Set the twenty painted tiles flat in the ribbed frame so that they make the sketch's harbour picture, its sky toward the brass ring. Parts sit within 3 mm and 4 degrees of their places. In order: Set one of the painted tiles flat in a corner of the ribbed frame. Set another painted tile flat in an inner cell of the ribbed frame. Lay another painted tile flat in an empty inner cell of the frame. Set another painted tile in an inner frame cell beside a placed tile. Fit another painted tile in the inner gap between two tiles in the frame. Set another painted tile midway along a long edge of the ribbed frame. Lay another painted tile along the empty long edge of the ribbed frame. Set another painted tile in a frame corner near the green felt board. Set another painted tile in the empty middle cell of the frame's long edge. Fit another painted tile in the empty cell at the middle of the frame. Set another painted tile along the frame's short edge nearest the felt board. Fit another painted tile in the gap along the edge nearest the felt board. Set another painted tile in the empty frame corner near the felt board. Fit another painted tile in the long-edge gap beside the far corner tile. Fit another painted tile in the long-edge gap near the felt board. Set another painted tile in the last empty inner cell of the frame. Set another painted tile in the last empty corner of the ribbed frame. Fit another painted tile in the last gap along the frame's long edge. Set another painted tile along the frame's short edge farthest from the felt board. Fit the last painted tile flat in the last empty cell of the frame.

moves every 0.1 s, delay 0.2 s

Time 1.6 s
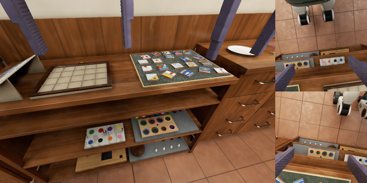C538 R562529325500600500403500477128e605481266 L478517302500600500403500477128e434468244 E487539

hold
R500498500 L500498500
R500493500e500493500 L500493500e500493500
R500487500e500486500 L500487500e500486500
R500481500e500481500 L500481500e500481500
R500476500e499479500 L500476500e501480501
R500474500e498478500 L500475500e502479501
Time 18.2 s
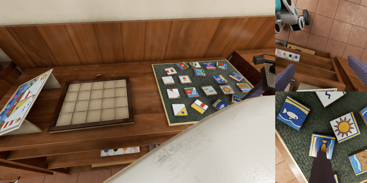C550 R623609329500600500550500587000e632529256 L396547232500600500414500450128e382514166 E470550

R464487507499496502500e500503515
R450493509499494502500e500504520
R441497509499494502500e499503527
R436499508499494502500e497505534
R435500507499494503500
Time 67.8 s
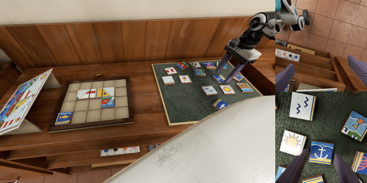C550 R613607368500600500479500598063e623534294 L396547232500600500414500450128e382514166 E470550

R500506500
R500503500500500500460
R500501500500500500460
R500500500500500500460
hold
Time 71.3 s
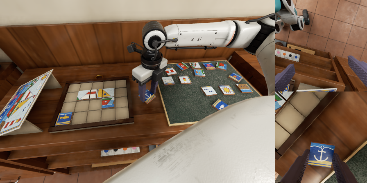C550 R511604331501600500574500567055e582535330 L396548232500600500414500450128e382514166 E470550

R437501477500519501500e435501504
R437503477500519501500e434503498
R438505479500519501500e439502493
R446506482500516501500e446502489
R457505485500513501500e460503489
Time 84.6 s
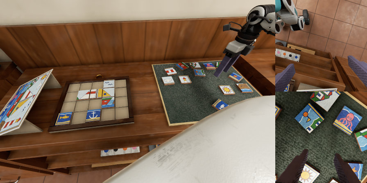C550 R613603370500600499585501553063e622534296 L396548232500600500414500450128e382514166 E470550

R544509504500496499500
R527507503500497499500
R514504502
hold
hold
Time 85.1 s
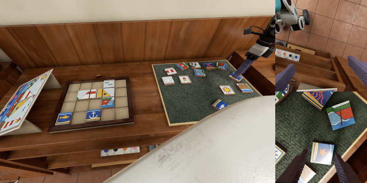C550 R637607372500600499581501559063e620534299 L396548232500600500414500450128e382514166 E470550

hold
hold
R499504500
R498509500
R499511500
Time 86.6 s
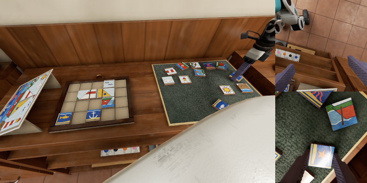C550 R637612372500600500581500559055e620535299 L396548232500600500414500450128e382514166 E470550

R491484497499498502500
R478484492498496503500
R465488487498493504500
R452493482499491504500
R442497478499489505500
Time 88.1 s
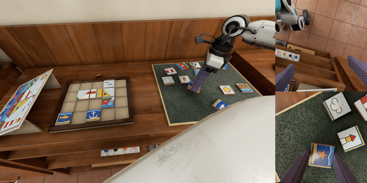C550 R564603345486599494542511590055e624533292 L396547232500600500414500450128e382514166 E470550

R439500477502488499500
R439500478502488499500e468504541
R440500479503488498500e461503542
R440500478503488498500e452504542
R440500478503488497500e444504541
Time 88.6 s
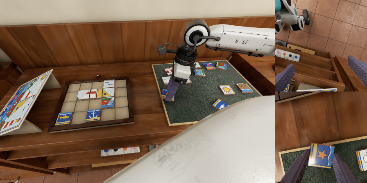C550 R531603333490599495521507598055e612536310 L396548232500600500414500450128e382514166 E470550

R440501478502488497500e435502537
R440503478502488497500
R442504479502488498500
R449505481502490499500
R460505485501492499500
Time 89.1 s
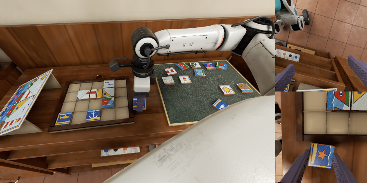C550 R499604321498600498499502600055e579537331 L396548232500600500414500450128e382514166 E470550

R475504491501494499500
R487502495
hold
hold
R500500500
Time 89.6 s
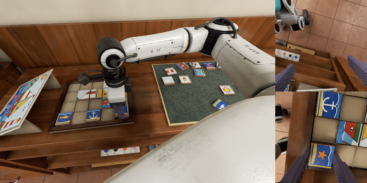C550 R483606315500600500488500599055e556539335 L396548232500600500414500450128e382514166 E470550

hold
hold
R500503501501499498500
R500505501503499497500
R499506500
R500506500
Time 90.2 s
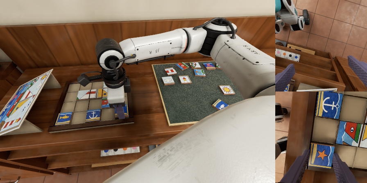C550 R483607315501600501487499599055e555539335 L396547232500600500414500450128e382514166 E470550

hold
R500502500500500500510
R499501500500500500508
hold
hold
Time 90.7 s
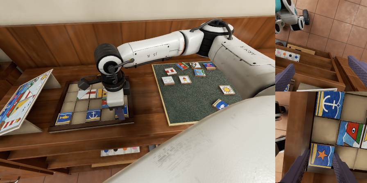C550 R483609315502600503487497599055e553540335 L396548232500600500414500450128e382514166 E470550

hold
hold
hold
R501497500
R503494501
R509489505
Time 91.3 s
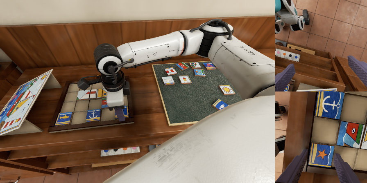C550 R483610315502600503487498599063e553540335 L396548232500600500414500450128e382514166 E470550

R519486509500501500500
R533486515500502500500
R546489520500503500500
R554494521499503500500
R558498521499503500500
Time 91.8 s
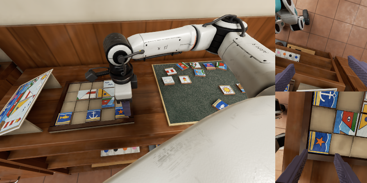C550 R491604319502600503488497599063e563537335 L396548232500600500414500450128e382514166 E470550

R560500520500503499500e561494476
R561501518500503499500
R561500516500503500500
R562500514500503500500
R562500512499503499500
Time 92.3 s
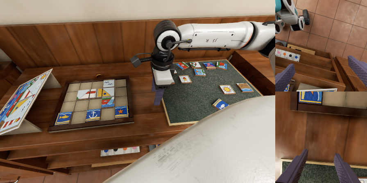C550 R519602329501600502493498600063e597535323 L396547232500600500414500450128e382514166 E470550

R562500510499503499500
R563500509500503499500
R563500506500503499500
R563500504500503499500
R564500502500503500500
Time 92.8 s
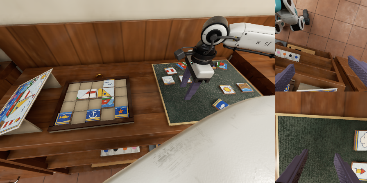C550 R557602336501600501499499600063e621534298 L396547232500600500414500450128e382514166 E470550

R563500500500503500500
R563500498500503499500e511499460
R563500495500503499500e507502464
R562500493499503500500e505500466
R562501491499503500500e503500471
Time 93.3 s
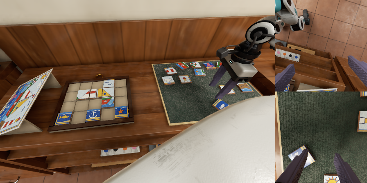C550 R591602337501600501505499600063e631532273 L396547232500600500414500450128e382514166 E470550

R562502490500503499500
R562505487500502499500
R559508485500502499500
R551509486500503499500e500503487
R541509488
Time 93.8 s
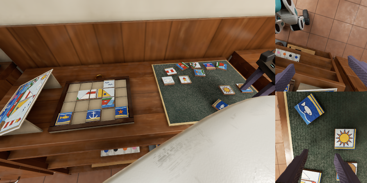C550 R626603332500600500510500599063e632532257 L396548232500600500414500450128e382514166 E470550

R525507492500501499500
R512503496
R504501499
hold
R500500500
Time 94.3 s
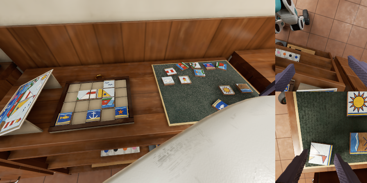C550 R644608326500600500514500599063e632533252 L396548232500600500414500450128e382514166 E470550

hold
R500500500
R500504500
R500508499500500501500
R500509500
R500508500
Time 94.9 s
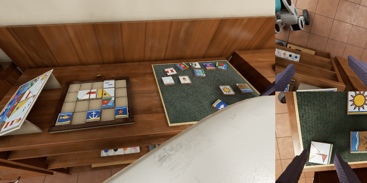C550 R645608326501600500514500599063e632533252 L396548232500600500414500450128e382514166 E470550

R500505500
R500502500500500500460
R500501500500500500460
R500500500500500500460
hold
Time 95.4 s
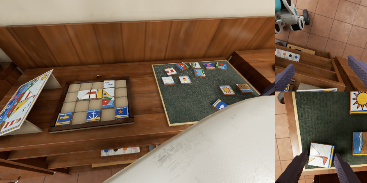C550 R645612326500600500514500599063e632534253 L396548232500600500414500450128e382514166 E470550

R500500500500500500490
R500500500500500500490
R500499500500500500490
R500496500
R499493500
R496488500
R491484501
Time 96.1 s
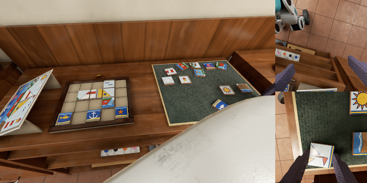C550 R645611326500600500514500599055e632534253 L396548232500600500414500450128e382514166 E470550

R477485504500499500500e500500500
R462489506e500500502
R448493509500498500500e501501508
R439497510499497500500e501500515 Le500498499
R434500510500497501500e500500521
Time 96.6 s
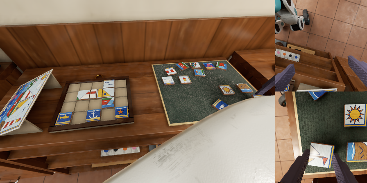C550 R635604328500600500513500599055e632532253 L396548232500600500414500450128e382514166 E470550

R433501510500498501500e500501525
R433499510500498501500e498502533
R433499510500497501500e495502541
R433500510500497501500e492502545
R434500511500498501500e487502551
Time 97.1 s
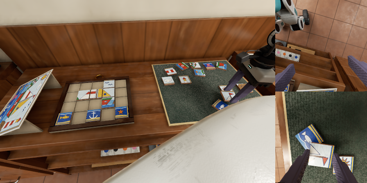C550 R600603333501600500508500600055e632533266 L396548232500600500414500450128e382514166 E470550

R434500510500498501500
R433500510500497501500
R433500510500497501500
R434500511500498501500
R434500511500498501500
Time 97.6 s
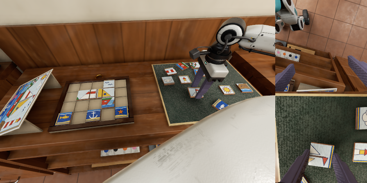C550 R567603338501600500503500600055e623534294 L396547232500600500414500450128e382514166 E470550

R433500510501497501500e452501548
R433499510501497501500
R433499510501497501500
R434500510500497501500
R434500511500497501500
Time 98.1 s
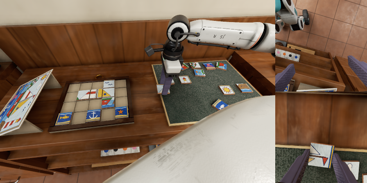C550 R530604343500600500499500600055e598535322 L396548232500600500414500450128e382514166 E470550

R433500511501497501500
R433500510501497501500
R433500510
R433501511501498501500e432497501
R434502511501497501500
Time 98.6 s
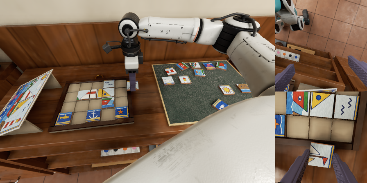C550 R490604349500600499493501600055e563537334 L396548232500600500414500450128e382514166 E470550

R436504511501497501500
R444506510501497501500
R455506508
R472504506
R487502504501499501500
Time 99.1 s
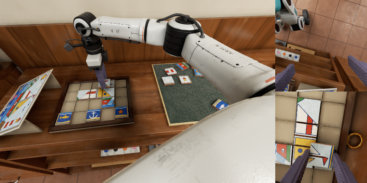C550 R456605354501600499489501599055e526537329 L396547232500600500414500450128e382514166 E470550

R496501503
hold
hold
hold
R500502501
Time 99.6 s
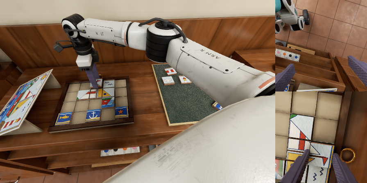C550 R447606355500600500487500599055e516537325 L396547232500600500414500450128e382514166 E470550

R500505502
R500507501
R501506500
R501504500
R500502501500499500510
R500501500500499499508
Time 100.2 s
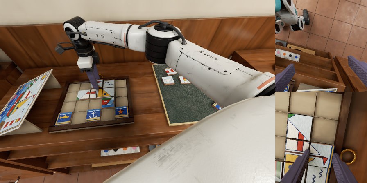C550 R447609356500600500487500599055e516538324 L396547232500600500414500450128e382514166 E470550

hold
R500500500500500500500
hold
hold
hold
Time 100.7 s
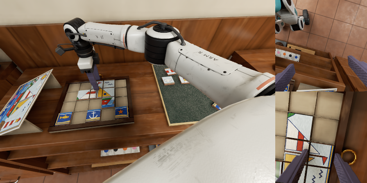C550 R448609356500600500487500599063e515539324 L396547232500600500414500450128e382514166 E470550

R500497500
R502494501
R510489503
R520485507500498500500
R535486513500497500500
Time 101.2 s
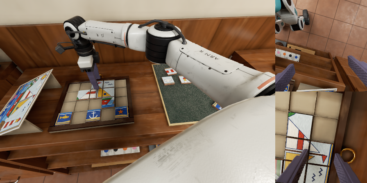C550 R448608356500600500486500599063e516538325 L396547232500600500414500450128e382514166 E470550

R548490516500496500500
R557494519500495500500
R561497520499494500500
R561500520499494500500
R561501520500495499500
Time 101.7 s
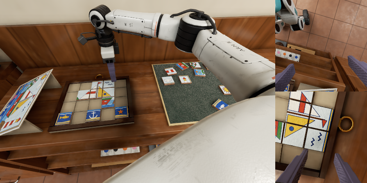C550 R472602364500600501479499598063e538535333 L396547232500600500414500450128e382514166 E470550

R561500520500495499500
R561500520499495499500
R561500521499495500500
R561500521500495500500
R561500520500495499500
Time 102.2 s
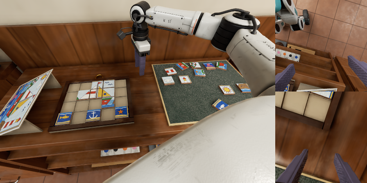C550 R506602376500600500469500595063e566535334 L396547232500600500414500450128e382514166 E470550

R561500520500494499500
R561501521500494499500
R561503521500495499500
R561506520500495500500
R559508520501495500500
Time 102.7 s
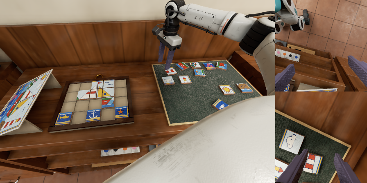C550 R539602387500600500460500591063e585536329 L396547232500600500414500450128e382514166 E470550

R551509517501495499500
R541509514500496499500
R526506509
R512503505
R504501502
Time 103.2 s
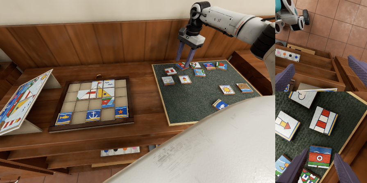C550 R567606396500600500452500588063e592537326 L396547232500600500414500450128e382514166 E470550

hold
R500500500500499500500
hold
hold
R499504499
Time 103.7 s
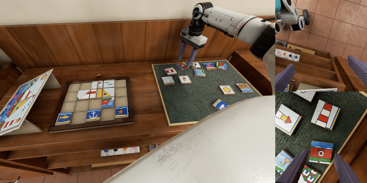C550 R568607397500600500452500588063e592537326 L396547232500600500414500450128e382514166 E470550

R499508499
R500510500
R500509500
R499506500
R500503500500500500460
